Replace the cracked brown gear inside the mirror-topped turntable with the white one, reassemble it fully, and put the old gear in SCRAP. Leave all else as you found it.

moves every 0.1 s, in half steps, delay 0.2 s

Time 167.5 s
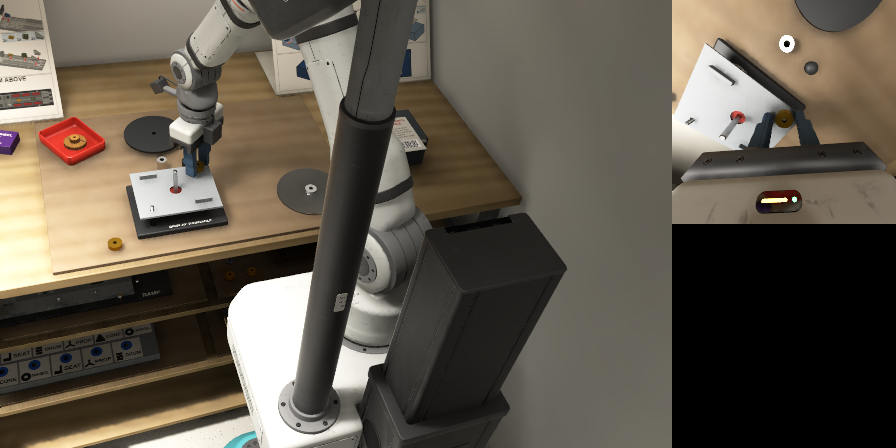C545 R460729511500600500535500594034e501600467

R500498500500394500500
R500498500500396500500
R500500500500396500500
R500500500500402500467
R500500500500438500500
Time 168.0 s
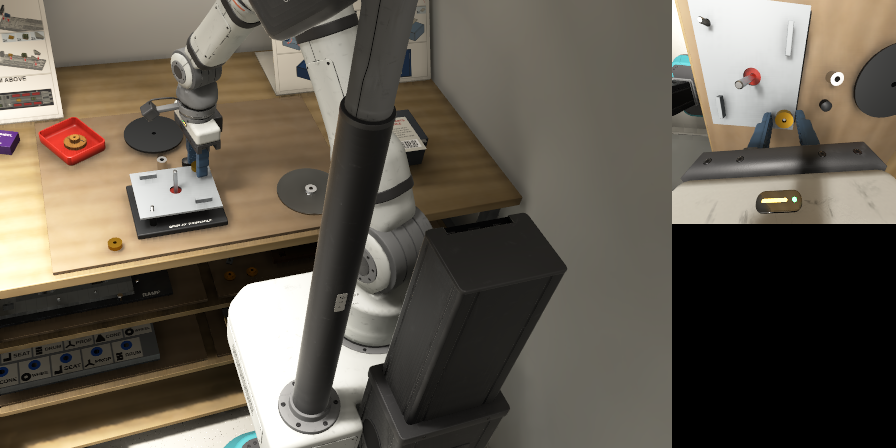C545 R460729511500600500434500575034e501600467

R500500500500476500500
hold
hold
hold
R500500500500544500500
R500500500500588500500
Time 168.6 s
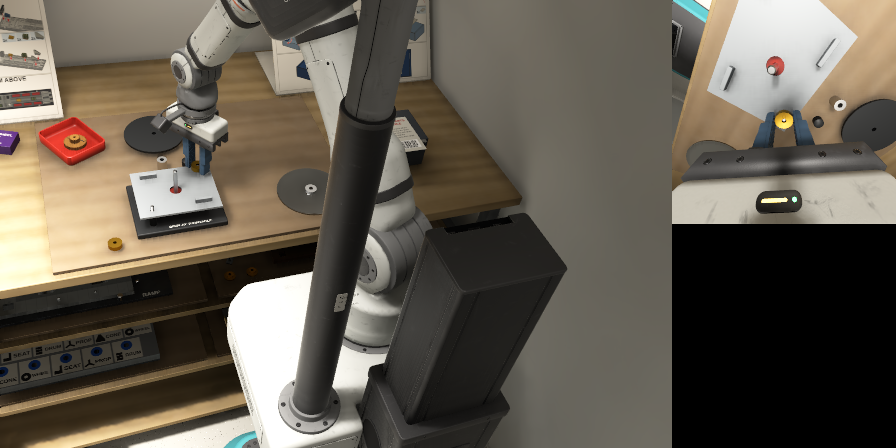C545 R460729511500600500416500554025e501600467

R500500500500606500500
R500500500500606500500
R501500498500606500500
R501500498500604500500
R501500498500604500500
